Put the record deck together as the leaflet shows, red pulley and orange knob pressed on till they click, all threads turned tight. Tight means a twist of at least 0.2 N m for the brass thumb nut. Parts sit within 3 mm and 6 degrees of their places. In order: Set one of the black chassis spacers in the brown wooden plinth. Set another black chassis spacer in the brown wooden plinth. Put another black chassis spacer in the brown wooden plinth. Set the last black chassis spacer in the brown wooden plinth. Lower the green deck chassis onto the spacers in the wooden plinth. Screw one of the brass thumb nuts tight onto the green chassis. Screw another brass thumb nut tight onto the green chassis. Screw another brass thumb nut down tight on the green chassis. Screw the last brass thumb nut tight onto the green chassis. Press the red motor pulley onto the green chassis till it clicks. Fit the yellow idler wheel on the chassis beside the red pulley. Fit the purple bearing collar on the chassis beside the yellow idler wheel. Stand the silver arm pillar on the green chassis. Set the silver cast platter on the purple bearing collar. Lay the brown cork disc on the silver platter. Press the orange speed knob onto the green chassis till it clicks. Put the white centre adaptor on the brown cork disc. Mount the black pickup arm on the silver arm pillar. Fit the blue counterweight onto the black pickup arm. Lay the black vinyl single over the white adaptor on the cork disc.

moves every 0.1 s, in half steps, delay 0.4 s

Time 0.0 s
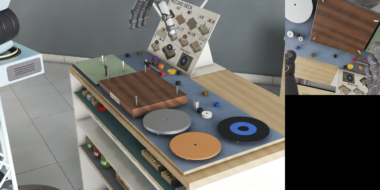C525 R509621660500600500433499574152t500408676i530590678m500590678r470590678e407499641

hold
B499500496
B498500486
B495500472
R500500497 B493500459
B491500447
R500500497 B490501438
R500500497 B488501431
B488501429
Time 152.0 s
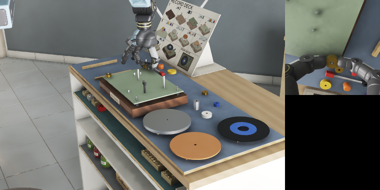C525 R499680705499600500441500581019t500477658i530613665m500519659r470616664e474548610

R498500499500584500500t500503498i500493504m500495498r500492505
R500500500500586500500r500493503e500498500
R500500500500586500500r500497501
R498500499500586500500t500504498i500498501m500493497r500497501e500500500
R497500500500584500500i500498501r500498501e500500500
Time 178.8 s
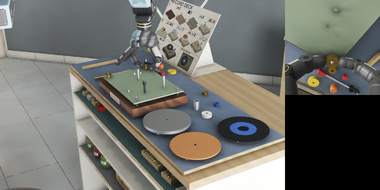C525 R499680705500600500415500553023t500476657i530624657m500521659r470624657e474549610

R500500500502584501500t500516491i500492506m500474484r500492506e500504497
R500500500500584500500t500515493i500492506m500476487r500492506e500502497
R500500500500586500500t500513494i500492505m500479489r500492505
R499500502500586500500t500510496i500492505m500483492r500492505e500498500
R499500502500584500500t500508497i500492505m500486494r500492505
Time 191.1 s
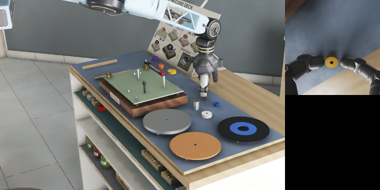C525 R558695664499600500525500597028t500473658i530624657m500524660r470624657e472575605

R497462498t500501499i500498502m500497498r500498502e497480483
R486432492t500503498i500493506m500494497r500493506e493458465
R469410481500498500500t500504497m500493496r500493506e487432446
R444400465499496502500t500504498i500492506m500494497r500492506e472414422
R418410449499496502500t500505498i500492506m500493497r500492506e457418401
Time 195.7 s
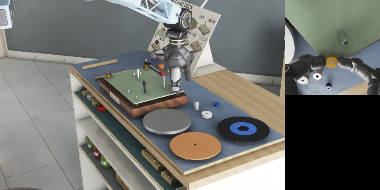C525 R529680646499600500520500598021t500476658i530608670m500520660r470608670e458555573

R500498500500596500500t500504499m500494498e529390601
R500498500500598500500t500501499i500503498m500498499r500501499e525398613
R501498498500596500500t500499500i500504497m500500499r500505497e519424602
R501498498500568500500i500504497m500500499
R501500498499530502500t500499500
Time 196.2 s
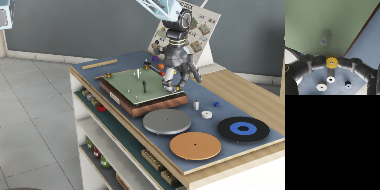C525 R529680647499600500569500573019t500476657i530609669m500518659r470612667e462538585

R500500497499480502500m500501500
R500500500500436500500t500498499m500502500
R499500502500410500500
R500500500500406500500e493526461
R500502500500406500500t500499500
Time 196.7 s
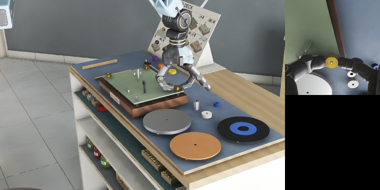C525 R529680646499600500599501515022t500475658i530610669m500520659r470616665e466522604

R500500500500408500500t500500501
R499500502500410500500t500501500i500507495m500502500r500503498e493524468
R500500500500428500500t500504501i500514488m500498501r500509492
R500500500500462500500t500503499i500513489m500497499r500508493
R500500500500508500500t500510496i500507494m500484493r500504497e503482520
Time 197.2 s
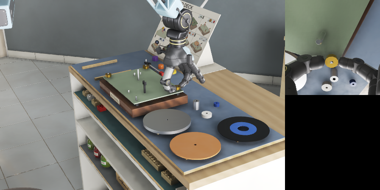C525 R529680647499600500571501571026t500473657i530610669m500522659r470616665e465527597

R497502500500556500500t500517491i500500499m500473484r500498501e513448568
R500498500500590500500t500519490i500495504m500471481r500493506e516430602
R500496500500600500500t500517491i500494505m500473483r500492506
R500496500500600500500t500514493m500478488
R500496500500602500500t500505498i500502499m500491497r500501499
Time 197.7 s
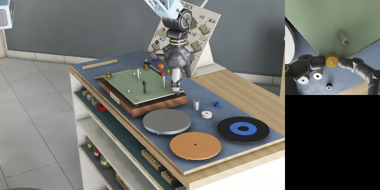C525 R529680646499600500520500598023t500475657i530619662m500521660r470621661e465530593

R500496500498602499500t500499500i500504497m500500501r500505496
R500498500498572499500m500500499
Rt500500499m500501499
R501500498500476500500t500500499
R500500500500430500500t500499499m500501499
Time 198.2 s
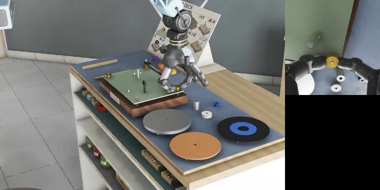C525 R529680646499600501589501546018t500477657i530612667m500518659r470613666e467518613

R499500502499406502500e495522448
R500500500499400502500
R500500500502402501500
R500500500502404501500
R499502502500408500500t500502501i500509492m500501501r500506495e493530448
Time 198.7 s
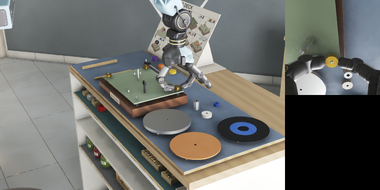C525 R529680646500600500593500537023t500474657i530615666m500520659r470618662e468517615

R500500500500438500500i500510491m500500501
Rt500510497i500507494m500487494r500501499
R500500500500528500500t500518491i500501499m500473484r500494505e504478532
R500500500500572500500t500522487i500496503m500466476r500492506
R499498502500596500500t500519489i500493505m500469480r500492506
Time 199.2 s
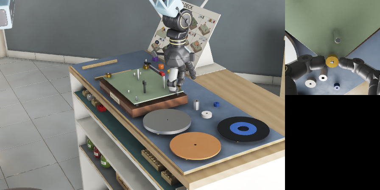C525 R529680647499600500530501595024t500474657i530616665m500522659r470620661e466524602

R497498500500602500500t500518491i500494504m500472484r500492506
R495498504500604500500t500511495i500501500m500483492r500497502
R494498505498604499500t500501499i500507495m500497499r500503498
R495498507498596499500t500499499m500501500r500505496
R498500506500560500500t500499499
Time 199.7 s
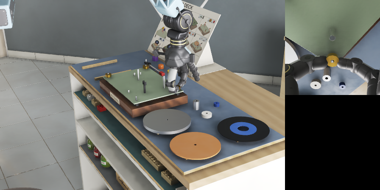C525 R530680646499600500557500582016t500479656i530612667m500518657r470615664e467521607

R500500507500512500500t500499499m500500499e501500506
R499500504500456500500m500500499
R499498504500416500500
R500498503500398500500
R500500500500396500500e496524450
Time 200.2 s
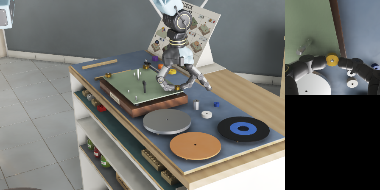C525 R529680646499600500598501519020t500477657i530614666m500520658r470615664e468515619

R500502500500400500500
R500500500500402500500e494528449
R500500500500424500500t500508498i500507494m500490497r500505496e495530452
R500500500500462500500t500517493i500503497m500476488r500499501
R500500500500512500500t500523488i500497502m500466478r500493505e503490517
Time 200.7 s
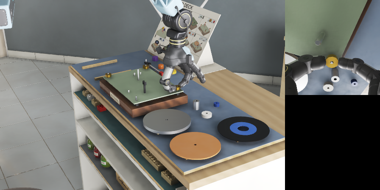C525 R529680647499600500566501575022t500475656i530615665m500521658r470616663e467519610

R500500500500560500500t500520489i500492506m500469480e507472549
R500500500500590500500t500519490i500492506m500471483r500492505
R499498502500600500500t500516492i500492505m500475486r500492505
R499500502498602499500t500514494i500492505m500478489r500492505
R500500503498604499500t500513494i500492505m500480490r500492505
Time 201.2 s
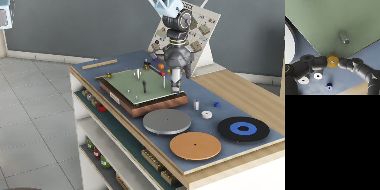C525 R529680646499600500524500597018t500478656i530617663m500519657r470616664e466523603

R502500501500602500500t500511495i500492505m500483492r500492504
R502500501500568500500t500510496m500485493r500492504e504494530
R503500502500528500500t500509496i500497501m500486494r500494503
Rm500487494
Rt500509496i500499500m500488494
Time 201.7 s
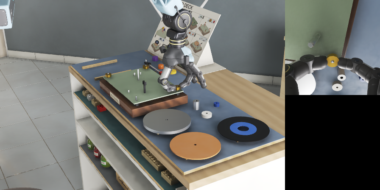C525 R529680646499600500590501544018t500478657i530605672m500519658r470603672e468516617

R500500500500500500500i500497501m500488495
Ri500496502
hold
hold
R500500500
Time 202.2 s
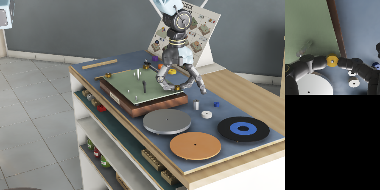C525 R529680646499600500599501515019t500477657i530598675m500519658r470595676e468515621

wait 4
R502500501t500504498m500494497
R503502502t500499500m500499500
R502502504m500501500
R501502506500492500500
R499502504500456500500t500500499m500501500
R499502504500418500500t500499500m500501500
R500502500500398500500t500499500m500502500
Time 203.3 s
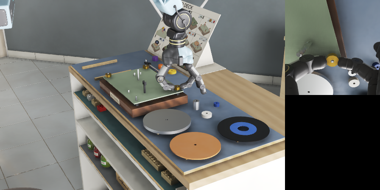C525 R529680646499600500599501514020t500476657i530595677m500520659r470595676e468515621

R501500498500396500500t500499500
R500500500500400500500m500501500e494522447
R500500500500402500500
R500500500500420500500t500501501i500530480m500498501r500530481
R500500500500458500500t500503500i500529481m500497500r500529481
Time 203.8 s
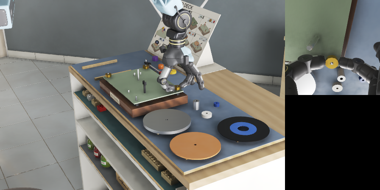C525 R529680647499600500580501560025t500474657i530595677m500522659r470595676e468517615

R499500502500506500500t500511496i500518488m500485493r500517488
R500500500500556500500t500519490i500497502m500473483r500497502
R500500500500586500500t500519489i500492506m500473482r500492506e505482535
R500498500500600500500t500518491i500492506m500474485r500492506
R500496500500602500500t500513494i500495504m500480490
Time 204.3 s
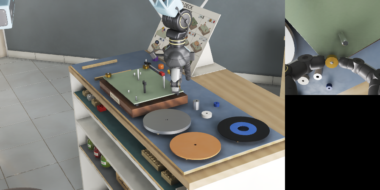C525 R529680647499600500520500598024t500474657i530617663m500521660r470617663e467522605

R500496500500604500500t500505498i500501499m500492497r500501499
R502498501498602499500t500499500i500504497m500499500r500505497e504484550
R502498501498572499500m500500499
R500498500500528500500t500499499m500500499r500502498
R499500502500470500500m500500499
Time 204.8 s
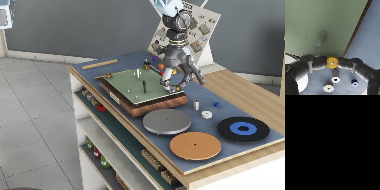C525 R529681647499600500579501561018t500478657i530612667m500519659r470612667e468518614

R499500502500422500500t500500499m500500499
R500500500500400500500
R501500498500396500500t500500499
R500500500500398500500
R500500500500400500500
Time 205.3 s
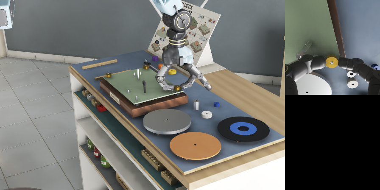C525 R529680647500600500597500523022t500475657i530616664m500520659r470616664e468515620

R500500500500414500500t500506499i500507494m500493498r500507495e495524455
R500502500500450500500t500515494i500502499m500479489r500501500
R500502500500496500500t500522489i500494505m500469480r500494505
R500500500500546500500i500492506r500492506
R500500500500582500500t500518491i500492506m500473484r500492506
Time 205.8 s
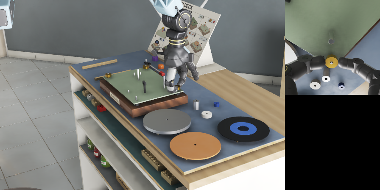C525 R529680647500600500540500591023t500474656i530616664m500521658r470616663e467520608

R500498500500598500500t500516493i500492505m500477488r500492505
R499498502499602502500t500513494i500493504m500480490r500493504e505480545
R499500502499604502500t500506497i500499501m500490496r500499500
R500502500500606500500t500500499i500505497m500499499r500506496
R500500500500580500500t500500499m500499499
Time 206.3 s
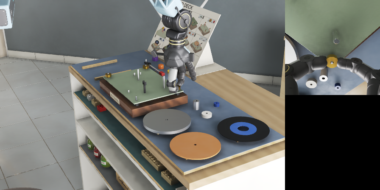C525 R529680647500600500548500588017t500478656i530612667m500518657r470613666e467520608

R499500502500538500500t500500499i500503498m500500499r500504498
R500500500500482500500t500500499
R500500500500430500500t500499499m500500499
R500500500500402500500e496518450
R500500500500396500500t500499500
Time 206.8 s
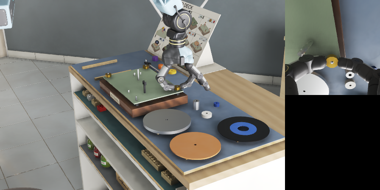C525 R529680647499600500598501518020t500476657i530611668m500520658r470612667e468515620

R500500500500396500500
R499502502500400500500e494526449
R500500500500408500500t500505500i500511491m500496500r500510491
R501500498500442500500t500515495i500507494m500481491r500505496
R500500500500486500500t500523488i500501499m500469480r500497502
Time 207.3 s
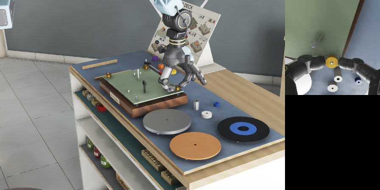C525 R529680647499600500573501568024t500474656i530612667m500521658r470613666e467518613

R500500500500538500500t500522487i500492506m500468478r500492506
R500500500500576500500t500520489m500470482r500492506
R502498501500596500500t500517492i500492505m500475486r500492505
R500498503500602500500t500515493i500492505m500478488r500492505e505478545
R502500501500604500500t500508497i500498501m500488495r500498501
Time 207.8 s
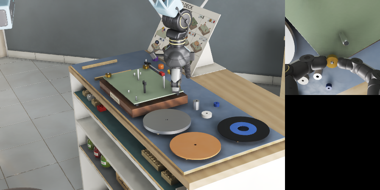C525 R529680647499600500521500598018t500478656i530618662m500518657r470618663e467522604

R500500500500606500500t500500499i500505497m500499500r500505497
R502500501498586499500t500500499
R502500501498546499500t500500499m500499499
R500500500500494500500t500500499m500500499e500504493
R499500502502440501500t500500499m500501499e498514462
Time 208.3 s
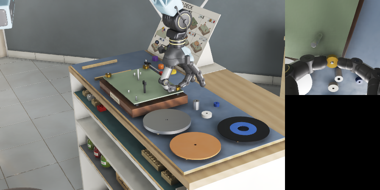C525 R529680647499600500586501552018t500478657i530607670m500519658r470606671e468517615

R500500500500406500500t500500499
R500500500500394500500
R499500502500396500500e496526446
R500502500500400500500
R501502498500404500500t500501501i500512490m500502502r500513490
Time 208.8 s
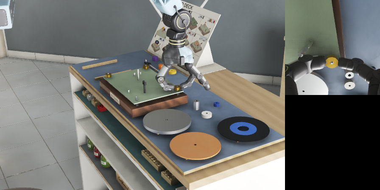C525 R529680647499600500595500532022t500475657i530613667m500520658r470612667e468516618

R500500500500434500500m500499503
R500500500500476500500t500508498i500507494m500490497r500507494
R500500500500528500500t500518492i500496504m500475485r500498501
R500500500500570500500t500523487i500492506m500468477r500493506e503486527
R499498502500594500500t500518490i500492506m500473482r500492506
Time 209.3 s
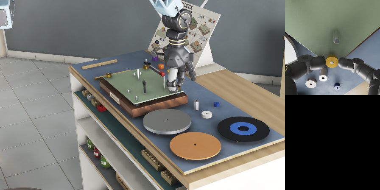C525 R529680647499600500531500595023t500475656i530615665m500521658r470615665e467521606

R499498502500602500500t500518491i500492506m500475486r500492506
R499498502500604500500t500514493i500492505m500479489r500492506
R500496503500606500500t500513494i500492505m500482491r500492505e504480550
R500498503499594502500t500510495i500492505m500486493r500492505
R502498501500554500500t500508496i500492505m500488495r500493504
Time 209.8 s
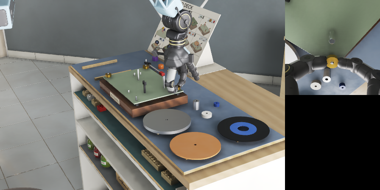C525 R529681647499600500557500582017t500478656i530615664m500518658r470617664e467520609

R502498501500518500500t500507497i500492505m500491496r500493504
Rt500506498i500493503m500493497r500494503
Rm500494497r500495502
Rt500504498i500499500m500496498r500499501
Rt500501500i500503499m500499500r500502499
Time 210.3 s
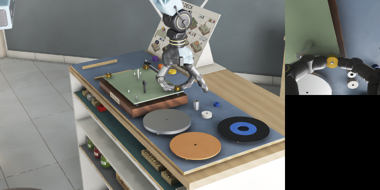C525 R529680647499600500599501516018t500477657i530604672m500519659r470605672e468515620

Rt500500499m500499500r500503499
Rt500499500m500500499r500502499
R500500503500486500500m500501500
R499500502500448500500t500499500
R500500500500412500500t500498499m500503500
R501500498500398500500t500498499e496522446
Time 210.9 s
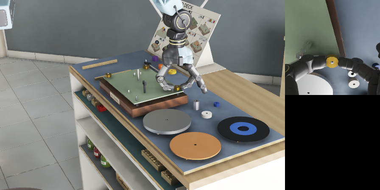C525 R529680647499600501599501514021t500476658i530600674m500520660r470601674e468515620

R500500500500398500500
R500502500500400500500
R499502502500402500500t500501501i500517489m500501501r500516489
R500500500500426500500t500505501i500525483m500497501r500523483
Rt500504499i500520486m500495498r500518487
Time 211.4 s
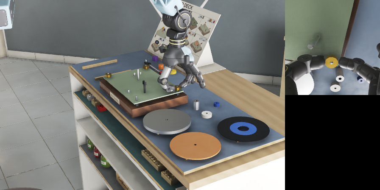C525 R529680647499600500578501562026t500473657i530600674m500523659r470602673e467518613

R500500500500518500500t500512495i500504497m500482491r500504497e498498499
R499500502500564500500t500517490i500496503m500474484r500492506
R500498500500590500500t500517490i500492507r500492506
R500496500500600500500t500517491i500492506m500476485r500492506
R500496500500602500500t500511494i500496503m500483491r500496503
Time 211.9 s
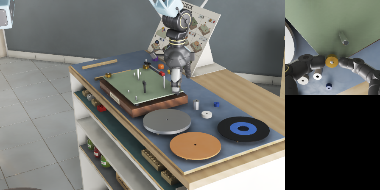C525 R529680647499600500520500598023t500475658i530622660m500521660r470621660e467522604

R500496500500604500500t500503499i500502498m500494498r500501499e504478550
R500496500498600499500t500499500i500505496m500499500r500504497
R500498500497564500500m500500499
R499498502499516502500t500499499m500500499
R499500502500458500500m500500499e498510472
